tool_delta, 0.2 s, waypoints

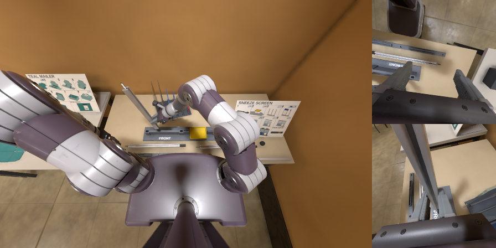R -206 679 387, -76 65 -3, -2 2 100, 22. L -393 606 198, 1 100 -4, -100 1 -2, 94. Base. Head 0 62. Camera 1655, 0 88 47, 100 0 0

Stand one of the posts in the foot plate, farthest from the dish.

R545522564498516499479 L500499500500500500500 B500500500 E501500
